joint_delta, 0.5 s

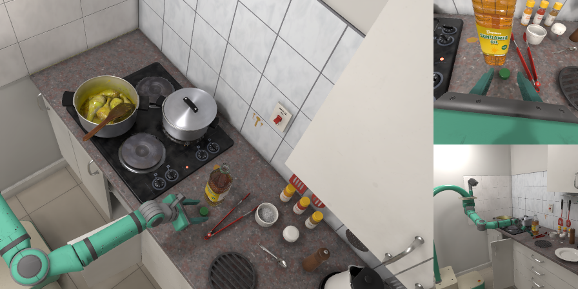R joints 96 76 -91 91 65 -40 14, 638 -547 943, 74 -19 -64, -24 -97 0, 66. Camera 113 -887 2394, 45 31 -84, 74 -65 16

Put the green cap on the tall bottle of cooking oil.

R476492489464496521495500
